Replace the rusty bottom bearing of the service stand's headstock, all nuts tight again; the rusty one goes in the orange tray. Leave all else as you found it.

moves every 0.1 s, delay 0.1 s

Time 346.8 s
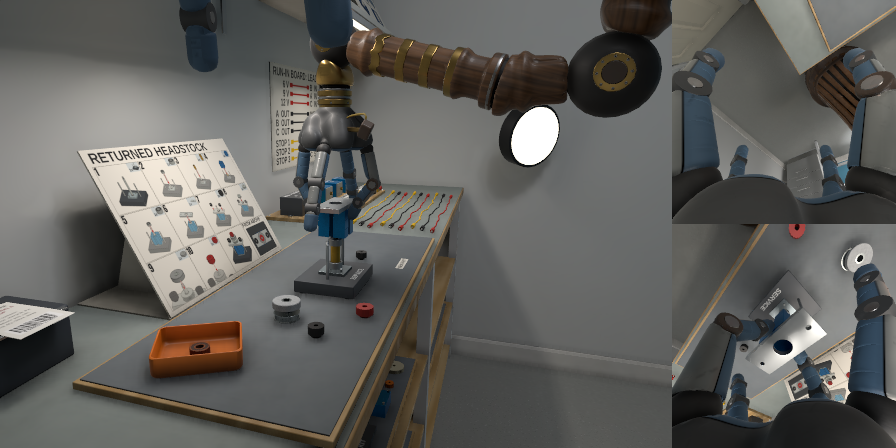C513 R499542457501600500405501532039t500470678i621500676m500528678r378500675e591487411 L471488312500600500514500599195t500610679i610500679m500390679r390500679e551429377

hold
hold
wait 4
R501499499
R500501499500499500500t500512494m500484493
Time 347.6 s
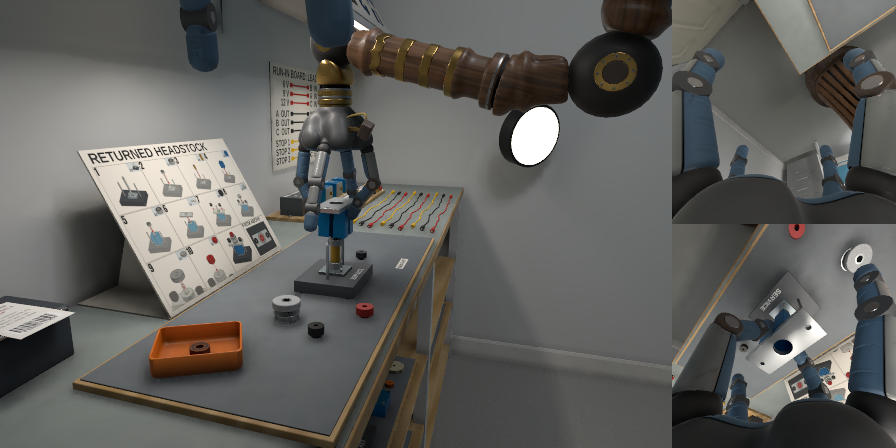C513 R499541457501600500405501532039t500470678i621500676m500528678r378500675e591487411 L471488312500600500514500599195t500610679i610500679m500390679r390500679e551429377

R500502499
R501503499
R501503499
R501502499
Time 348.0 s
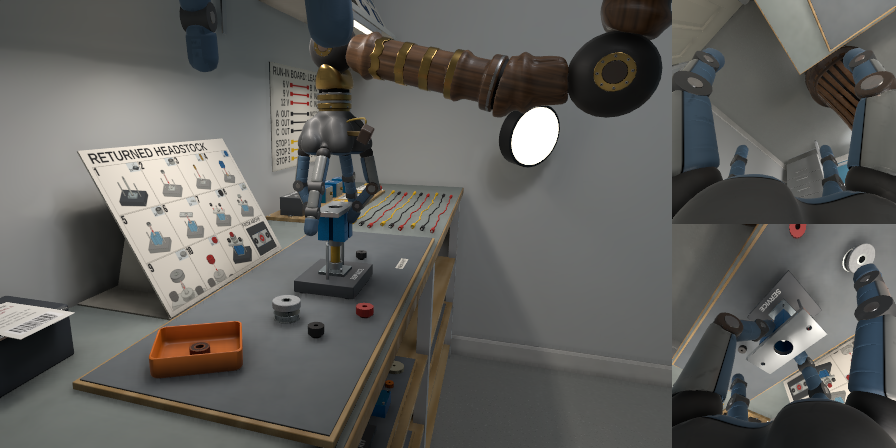C513 R499544457501600499405501531039t500470678i621500676m500528679r378500675e591487411 L471488312500600500514500599195t500610679i610500679m500390679r390500679e551429377

R501500498
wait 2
R501498499
R501499499
R501505499
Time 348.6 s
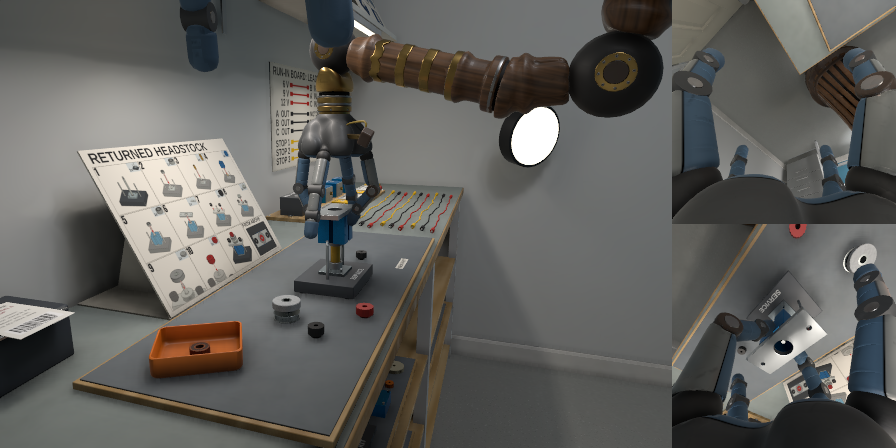C513 R499544457501600499405501531039t500470678i621500676m500528679r378500675e592487411 L471488312500600500514500599195t500610679i610500679m500390679r390500679e551429377

R501511499
R501515499
R501515499
R501512499
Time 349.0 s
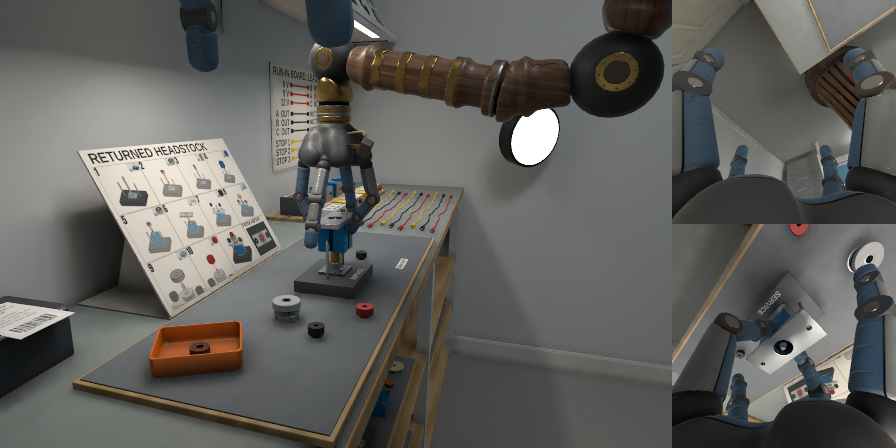C513 R499549457501600499405501531039t500470678i621500676m500528679r378500675e592487411 L471488312500600500514500599195t500610679i610500679m500390679r390500679e551429377

R501508499
R501506499
R501503499
R501502499
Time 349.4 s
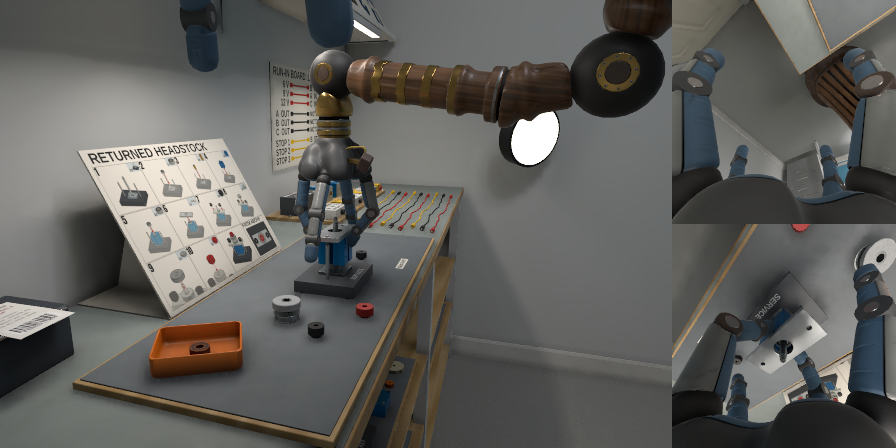C513 R499555457501600499405501531039t500470678i621500676m500528679r378500675e592487411 L471488312500600500514500599195t500610679i610500679m500390679r390500679e551429377

R501502499
R501502499
R501502499
R501503499
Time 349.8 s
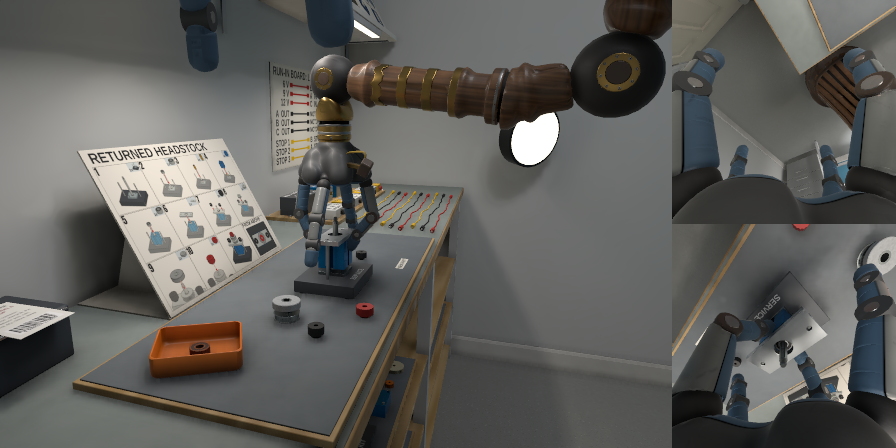C513 R499556457501600499405501531039t500470678i621500676m500528679r378500675e592487411 L471488312500600500514500599195t500610679i610500679m500390679r390500679e551429377

R501502499t500511495m500483491
R500500499
hold
hold
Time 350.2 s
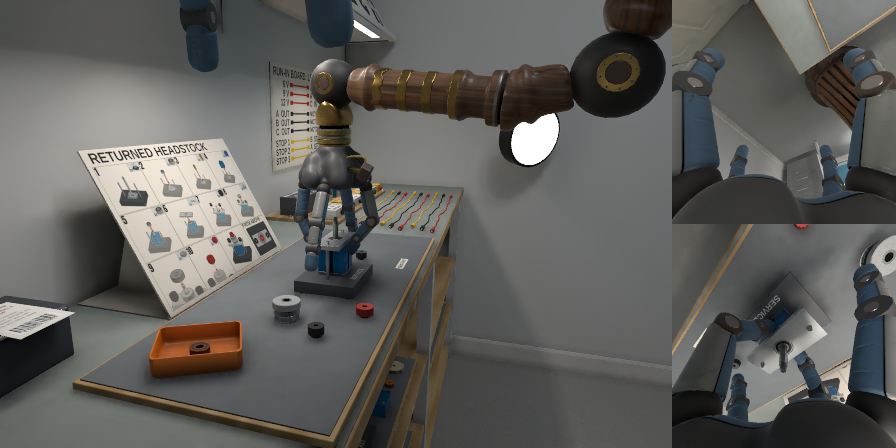C513 R499558457501600499405501531039t500470678i621500676m500528678r378500675e592487411 L471488312500600500514500599195t500610679i610500679m500390679r390500679e551429377

R501499498t500509496m500487494r495500497
Rt500503499m500496498r498500499
Rt500499500m500501500r499500500
R501499499t500499500m500501500r501500500
Rt500498500m500501500
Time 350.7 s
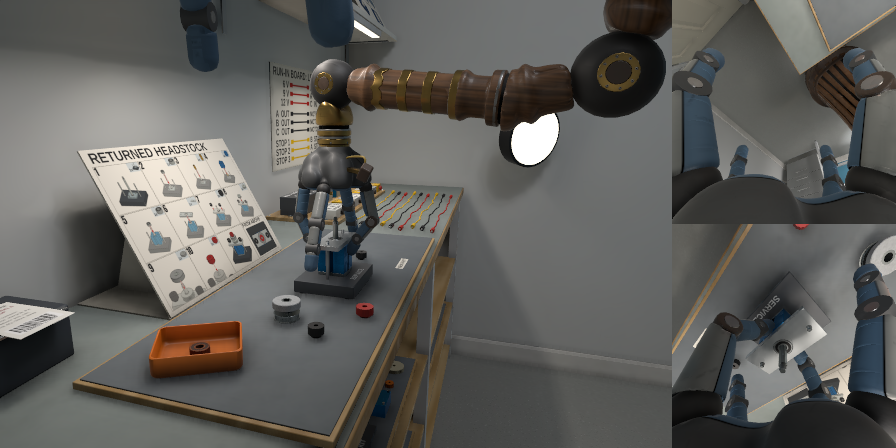C513 R499558457501600500405501531041t500469679i621500676m499529679r377500675e592487411 L471488312500600500514500599195t500610679i610500679m500390679r390500679e551429377

Rt500498500m500502500r503500502
Rt500494500i508500495m500507500r495500497
Rt500489500i515500491m501514500r485500490
Rt500492500i515500490m501511500r482500487
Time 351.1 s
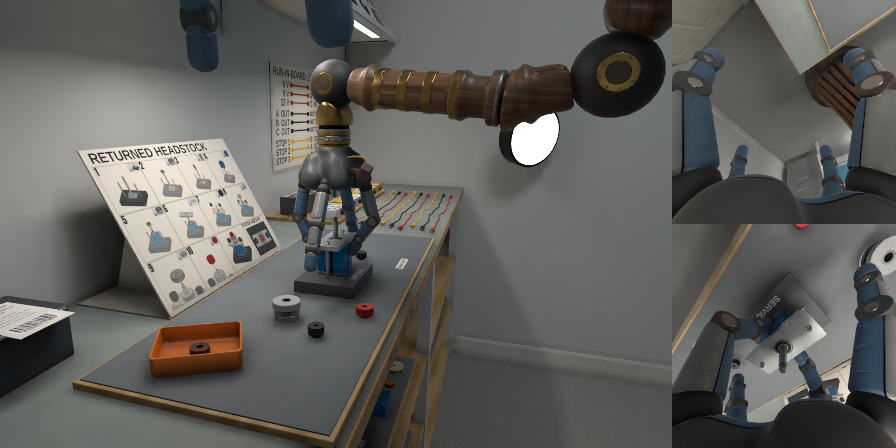C513 R499558457501600499405501531048t500465679i622500675m499533679r377500675e592487411 L471488312500600500514500599195t500610679i610500679m500390679r390500679e551429377

Ri513500491m500506500
R501497499i510500492m500501500r491500493
R501489499r495500496
R501478499i505500496r495500496
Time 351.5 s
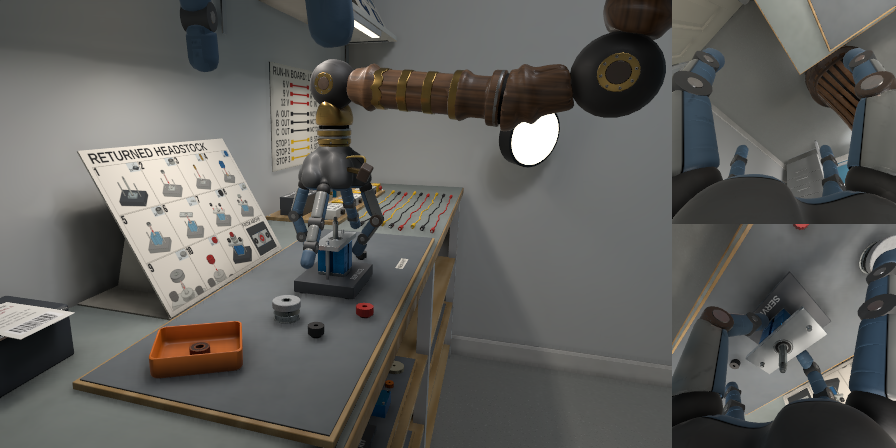C513 R499558457501600499405501531066t500457679i639500664m500543679r362500664e592487411 L471488312500600500514500599195t500610679i610500679m500390679r390500679e551429377

R501467500500496500500i503500497r495500496
R503460503500491500500i502500498r495500495
R508465517500485500500i503500497r496500496
R513476532500479500500r496500496
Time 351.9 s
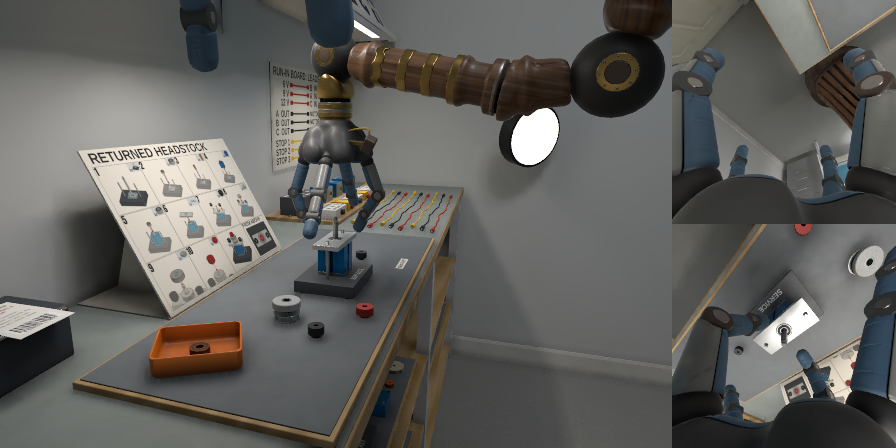C513 R499547457500600500404500527066t500457679i643500660m500543679r358500661e592487411 L471488312500600500514500599195t500610679i610500679m500390679r390500679e551429377

R516486542500477499500i504500496
R518493546500478499500
R518496546500478499500i504500496
R518497545501477500500
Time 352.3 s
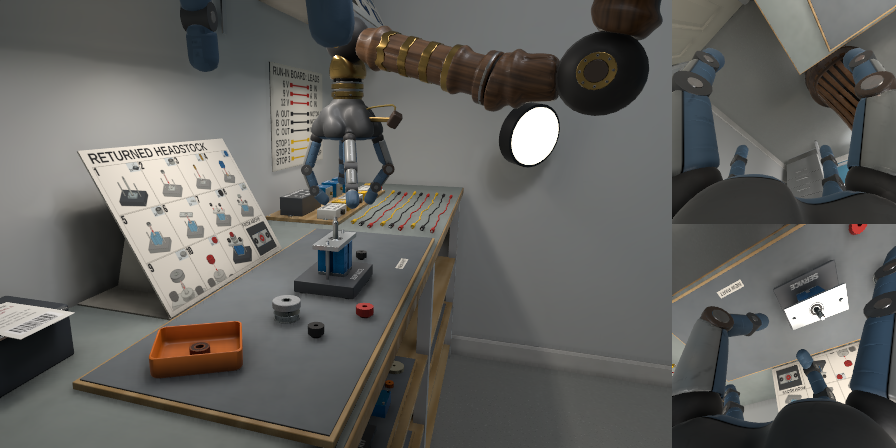C513 R505538475500600499400500491066t500457679i643500660m500543679r358500661e589486415 L471488312500600500514500599195t500610679i610500679m500390679r390500679e551429377

R517503542501477500500
R515513536501479500500
R510526522501486500500
R504535507501493500500
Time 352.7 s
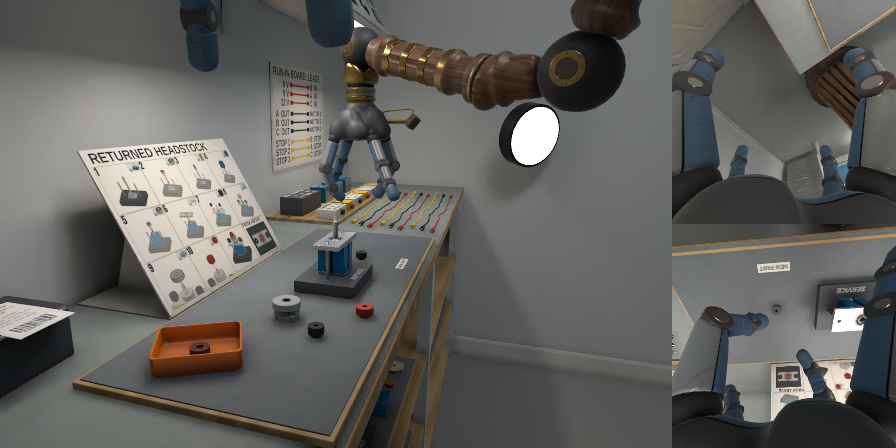C513 R512540494500600499409500458066t500457679i643500660m500543679r358500661e585485421 L471488312500600500514500599195t500610679i610500679m500390679r390500679e551429377

R501534499
R501527498502500500500
R501519498
R501512498
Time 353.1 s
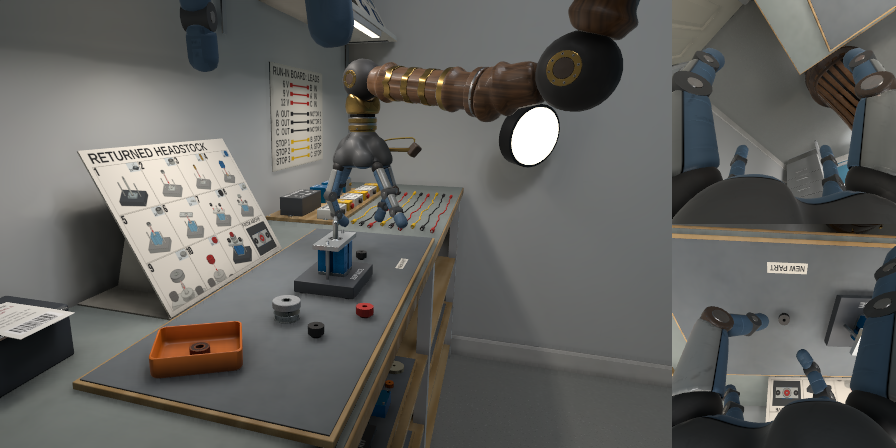C513 R513555497501600499412500452066t500457679i643500660m500543679r358500661e585485421 L471488312500600500514500599195t500610679i610500679m500390679r390500679e551429377

R500505498
R500501498
hold
hold
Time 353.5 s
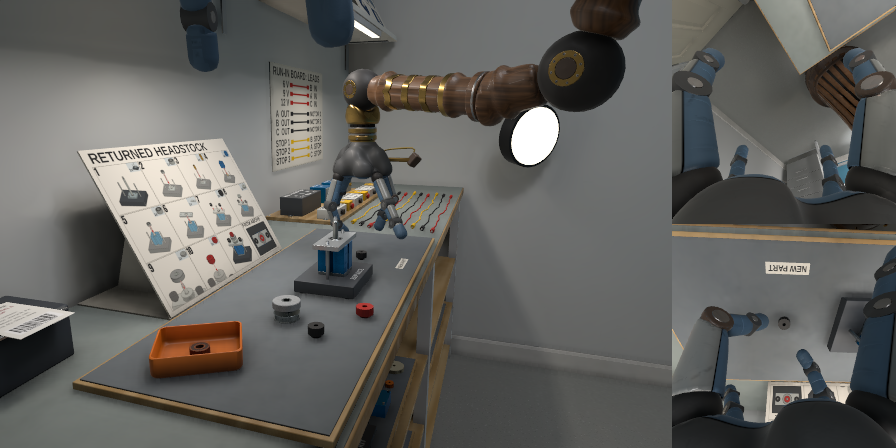C513 R513558496501600500412501452066t500457679i643500660m500543679r358500661e586485421 L471488312500600500514500599195t500610679i610500679m500390679r390500679e551429377

R501498499
hold
hold
R501508499t500502500i503500497m500497500r496500496
R501517499t500508500m500492500
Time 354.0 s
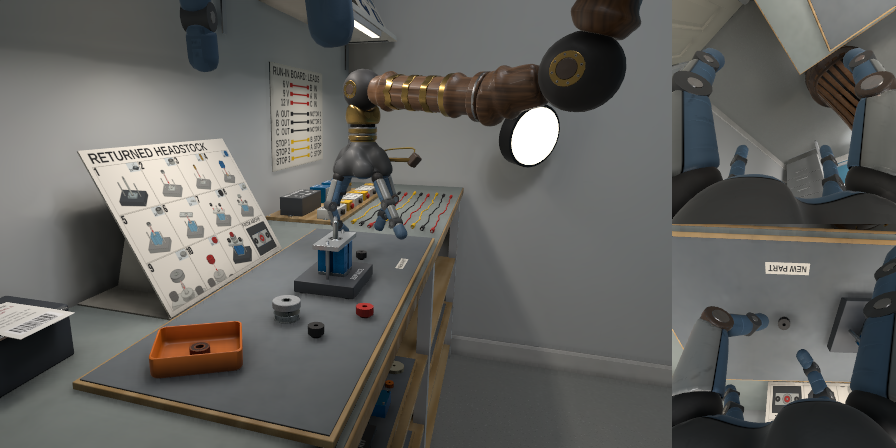C513 R513559496501600500412501452066t500457679i643500660m500543679r358500661e586485421 L471488312500600500514500599195t500610679i610500679m500390679r390500679e551429377

R500520499t500511500m500488500
R500519499t500512500m500488500
R501517499t500502500m500497499r496500496
R501513499t500506498i502500498m500491496r498500498
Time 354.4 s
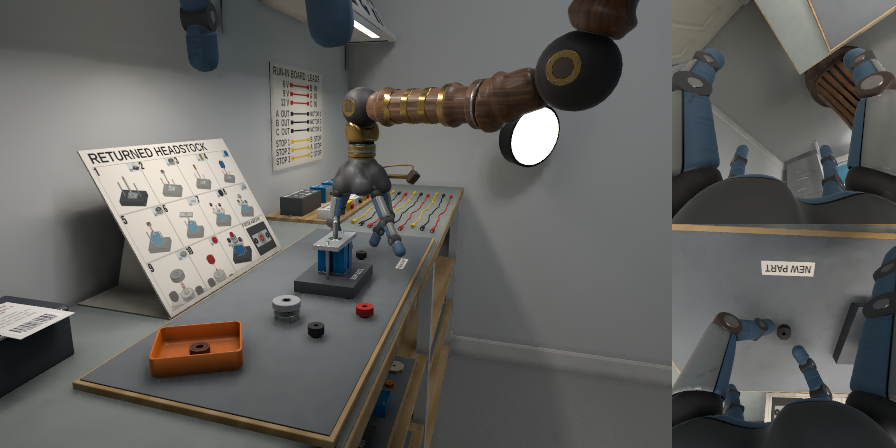C513 R513568496501600500412501452041t500470679i642500661m500531679r359500662e585485422 L471488312500600500514500599195t500610679i610500679m500390679r390500679e551429377

R501509498t500504500i504500496m500497500r495500496
R501505499t500504499i503500497m500495499r495500496
R502502499t500506497i500501500m500490496r499500499
R501500499t500499500i505500496m500501500r497500497
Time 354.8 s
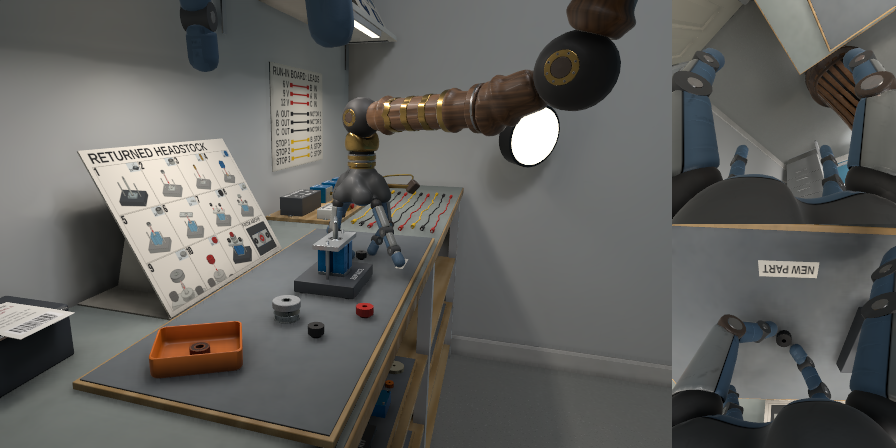C513 R513572496501600500412501452032t500474678i641500662m500525677r357500660e584484422 L471488312500600500514500599195t500610679i610500679m500390679r390500679e551429377

Rt500503500i504500497m500497499r499500499
Rt500497502i506500495m500505503r497500497
Rt500499501i503500497m500500501r499500499
Rt500499501i502500498m500503502r498500499
Rt500503501m500498501
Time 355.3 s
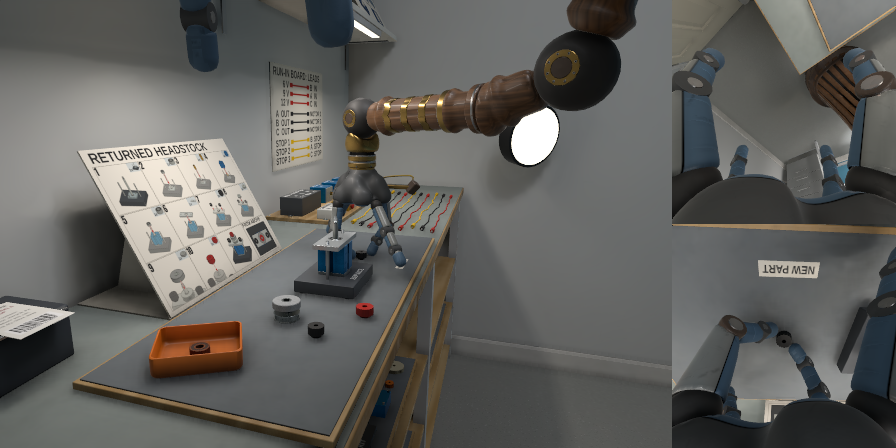C513 R513572496501600500412501452031t500474678i645500659m500524677r355500658e584484422 L471488312500600500514500599195t500610679i610500679m500390679r390500679e551429377

Rt500504501
Rt500505500m500496500
Rt500505500m500496500
Rt500505500m500496500
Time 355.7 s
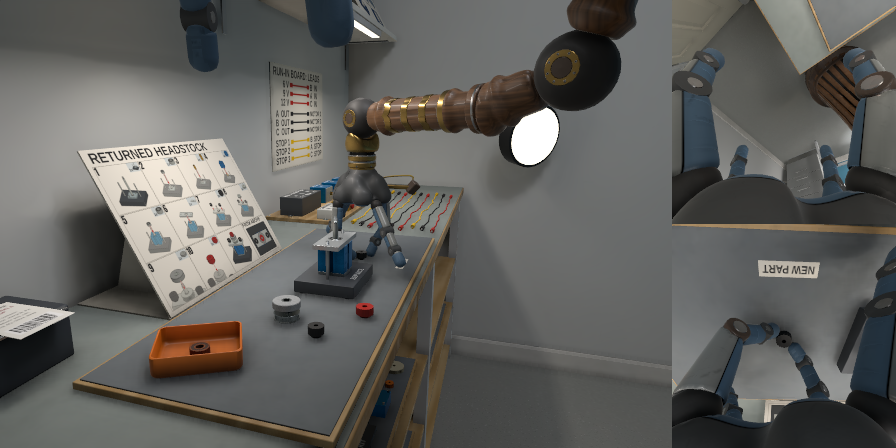C513 R513572496501600500412501452025t500478679i643500660m500523679r355500658e584484422 L471488312500600500514500599195t500610679i610500679m500390679r390500679e551429377

Rt500505500m500496500
Rt500502499m500498499
Rt500505496i501500499m500492495r501500501
Rt500509494i496500503m500487492r505500504
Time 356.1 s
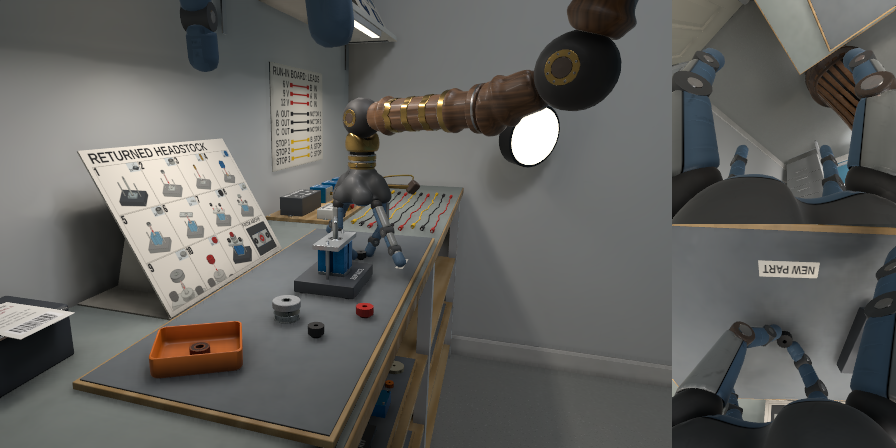C513 R513572496501600500412501452019t500482680i643500660m500520679r355500659e585484422 L471488312500600500514500599195t500610679i610500679m500390679r390500679e551429377

Rt500510494i492500506m500486492r509500507
R501497499i492500506r508500506
R501488498500498500500t500509495i495500503r508500506
R500477497500496500500i499500501r508500505
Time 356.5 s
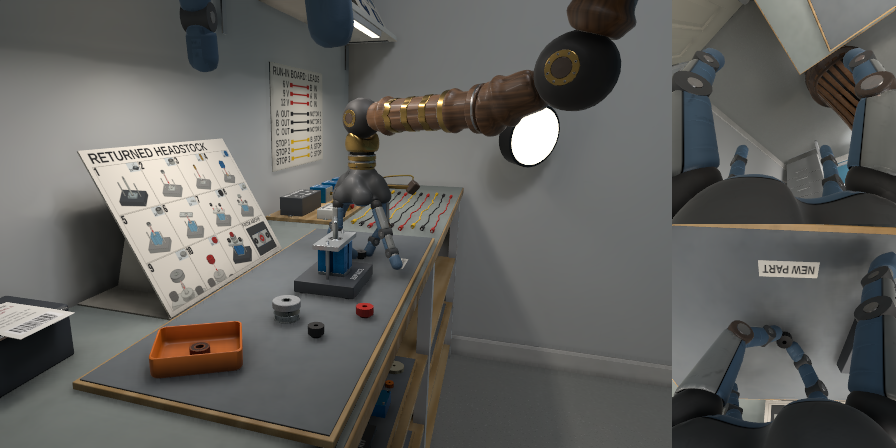C513 R513572496501600500412501452017t500482678i632500669m500519678r363500665e585484422 L471488312500600500514500599195t500610679i610500679m500390679r390500679e551429377

R498466490500494500500i501500499r508500505
R494460481500492500500r508500505
R490460471500491500500i502500499r508500505
R488462465499491500500r509500505
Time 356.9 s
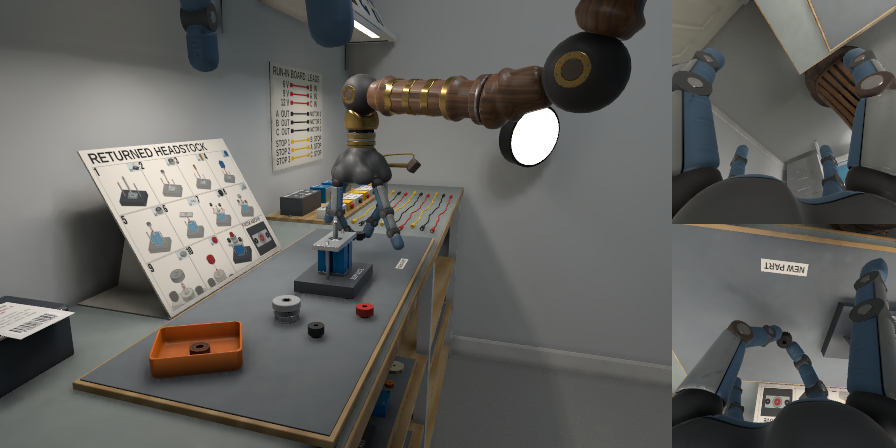C513 R512558492500600501417500444017t500482678i626500673m500519678r373500671e587485419 L471488312500600500514500599195t500610679i610500679m500390679r390500679e551429377

R487463463499491499500
R488465463499491499500
R488472463499491500500r503500501
R489482467499492500500
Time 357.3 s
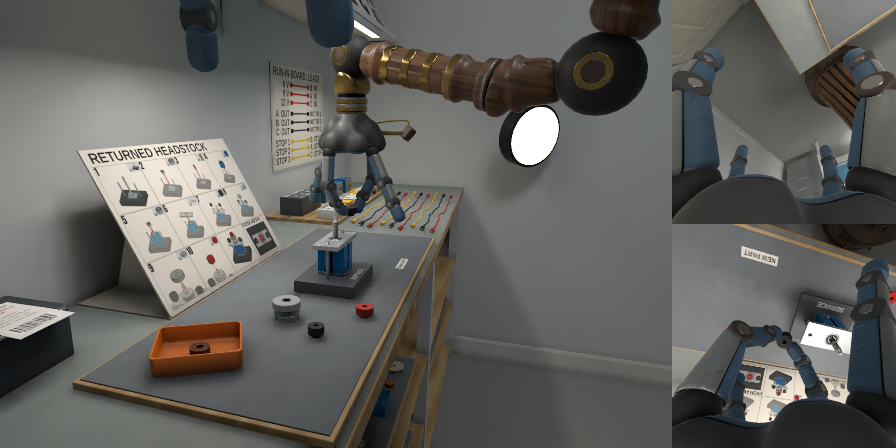C513 R506542477500600501425501434017t500482678i628500672m500519678r381500676e590486415 L471488312500600500514500599195t500610679i610500679m500390679r390500679e551429377

R493501479499495499500
R497518491499497499500i501500499r502500500
R500521497
R501514499
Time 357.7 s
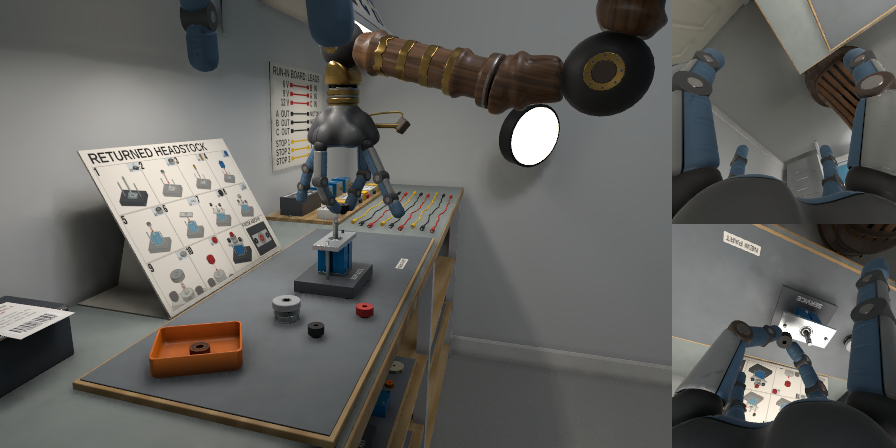C513 R503542467501600500431501427017t500482678i627500672m500519678r384500677e590486414 L471488312500600500514500599195t500610679i610500679m500390679r390500679e551429377

R501506499
hold
hold
hold
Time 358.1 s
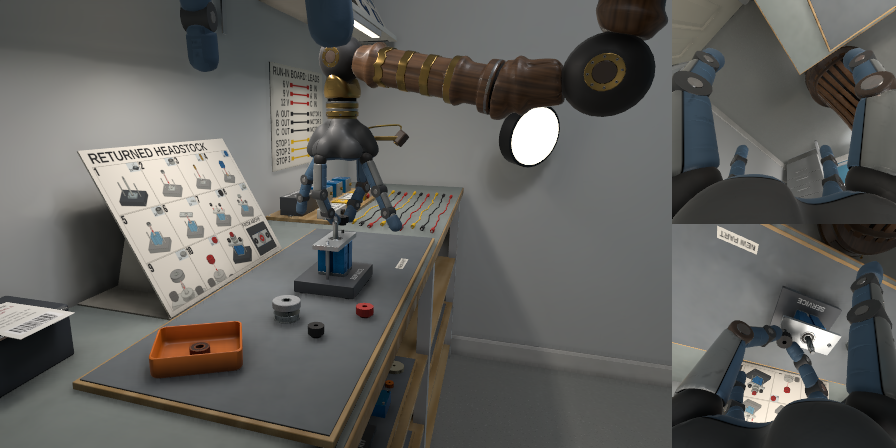C513 R502546468501600500432500427017t500482678i624500674m500519678r385500677e591486413 L471488312500600500514500599195t500610679i610500679m500390679r390500679e551429377

hold
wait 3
R502500499
R502502499
R502504499
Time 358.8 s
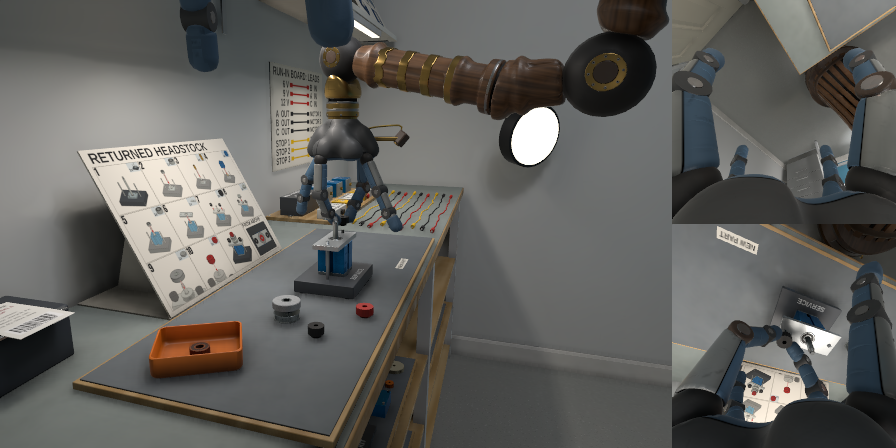C513 R503547467501600500432500427017t500482678i624500674m500519678r385500677e591487413 L471488312500600500514500599195t500610679i610500679m500390679r390500679e551429377

R501505498
R501504499
R500503499501501501500
R501502499501504501500
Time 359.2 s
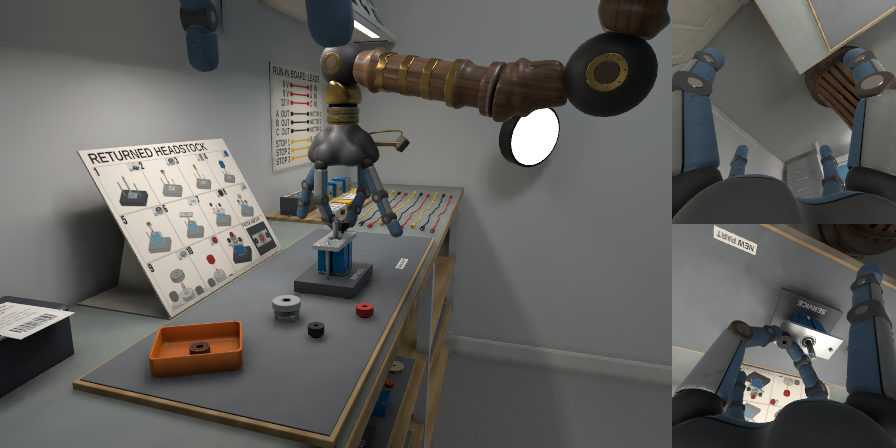C513 R503549467501600500432500427017t500482678i624500674m500519678r385500677e591487413 L471488312500600500514500599195t500610679i610500679m500390679r390500679e551429377

R501500499500510500500
R501499499500525500500
R501500499500540500500
R501500498500547500500
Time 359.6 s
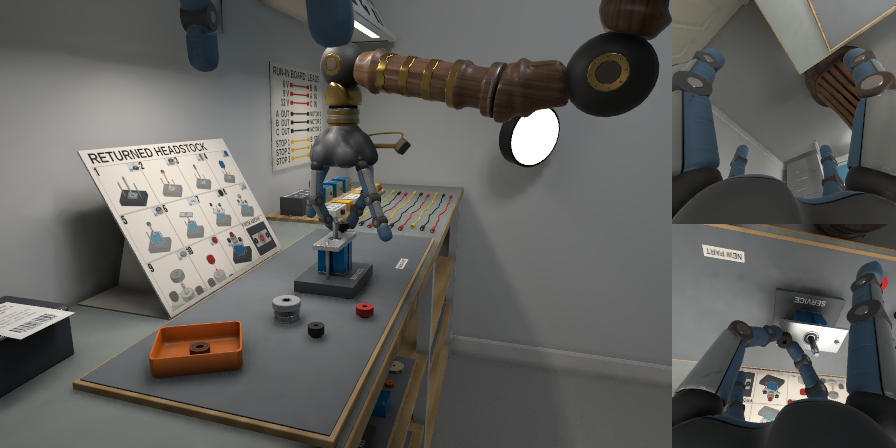C513 R503549467500600500414500450017t500482678i624500674m500519678r385500677e591487413 L471488312500600500514500599195t500610679i610500679m500390679r390500679e551429377

R501499498500548500500
R501500498500547500500
R501500498500547500500
R501499499500547500500
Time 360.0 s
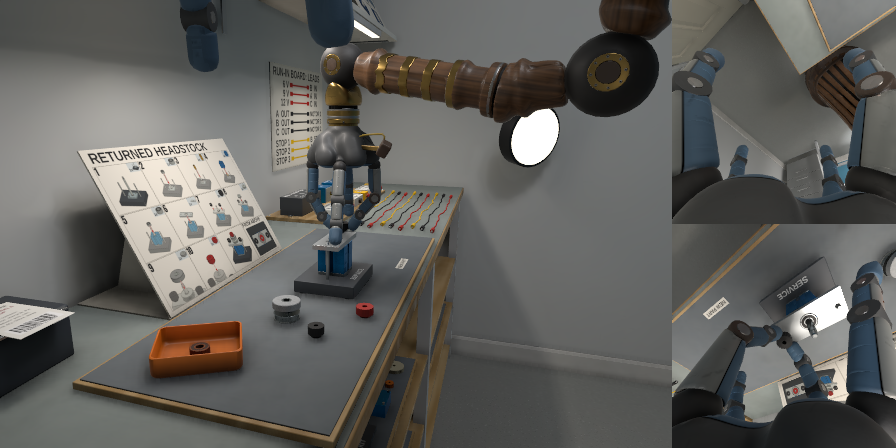C513 R503550467501600500402501520017t500482678i624500674m500519678r385500677e591487413 L471488312500600500514500599195t500610679i610500679m500390679r390500679e551429377

R501500499500547501500
R501500498500546501500
R501499498500545500500
R501500499500545500500
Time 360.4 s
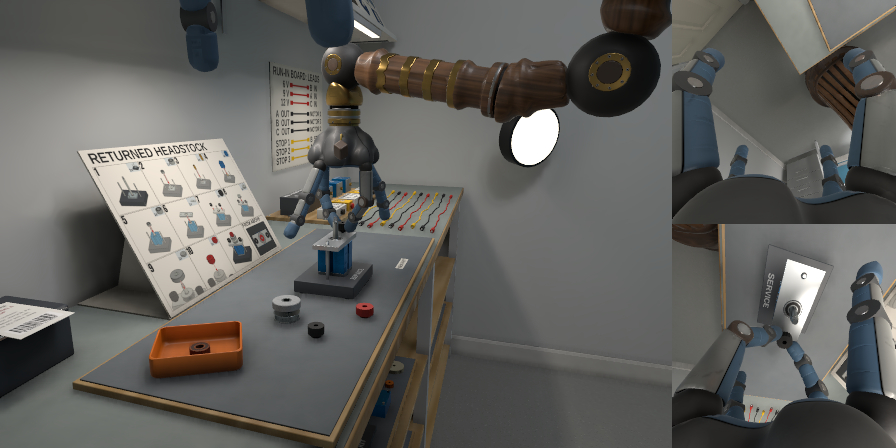C513 R503550467500600500433500575017t500483678i624500674m500519678r385500677e592487413 L471488312500600500514500599195t500610679i610500679m500390679r390500679e551429377

R501500499500544500500
R501499499500530500500
hold
R501500499500501501500
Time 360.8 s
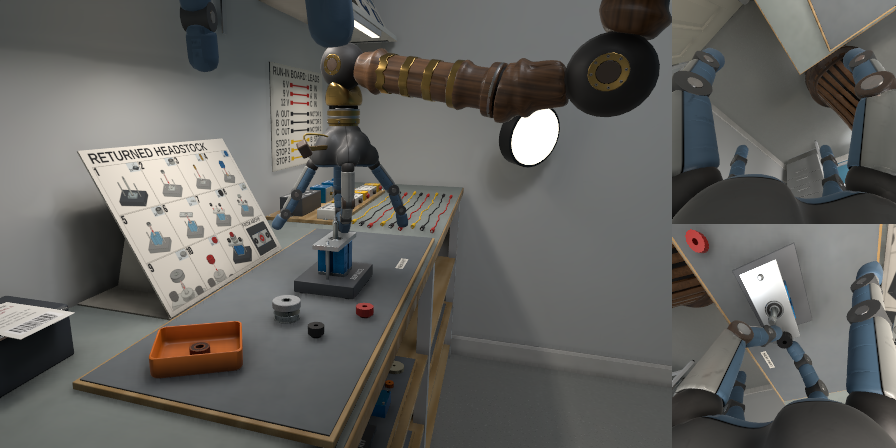C513 R503550467500600500487500599017t500482678i624500674m501519678r385500677e591487413 L471488312500600500514500599195t500610679i610500679m500390679r390500679e551429377

hold
Rt500508496m499489494
Rt500503499i502500499m500495498
R500499499500499500500t500499500i501500500m500501500
R500499499500496500500t500499500
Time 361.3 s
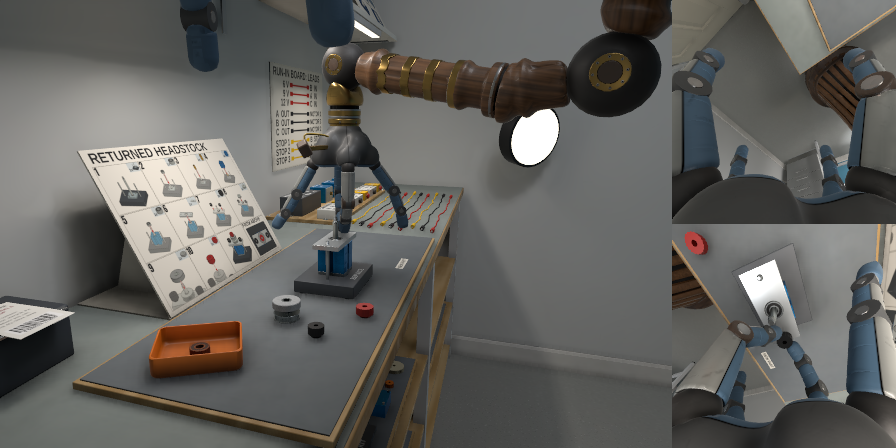C513 R503550467500600500489500599017t500482678i624500674m501519678r385500677e592487412 L471488312500600500514500599195t500610679i610500679m500390679r390500679e551429377

R500500499500492500500t500498500m500502500
R501499499500478500500i499500501
R501498499500462500500t500497500i501500499m500502500r496500498
R501498499500454500500i502500499m500501500
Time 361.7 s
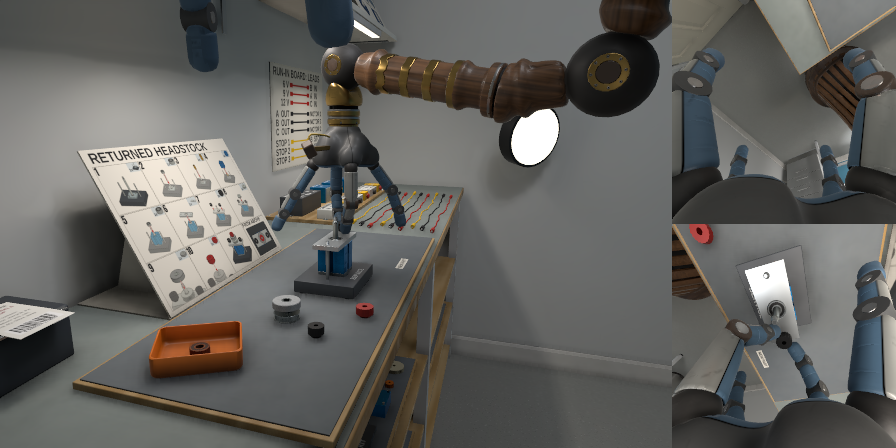C513 R503550467500600499471501596022t500480679i624500674m501521678r385500677e591487413 L471488312500600500514500599195t500610679i610500679m500390679r390500679e551429377

R501499499500453500500m500499500
R501499499501453500500i510500494m500500501r489500495
R500498499501453500500t500499500i509500493m500501501r486500492
R501498499500453500500i514500489r481500488
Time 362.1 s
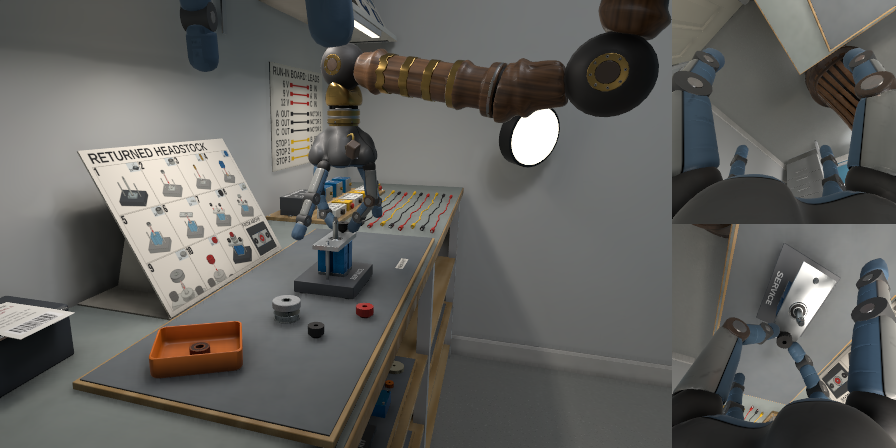C513 R503550467500600500415500553025t500477679i628500672m501522678r379500674e591487413 L471488312500600500514500599195t500610679i610500679m500390679r390500679e551429377

R501498499500453500500i511500491
R501499499500453500500i509500493r491500494
R501499499500453500500i505500496r493500495
R501498499500453500500i505500496r494500495
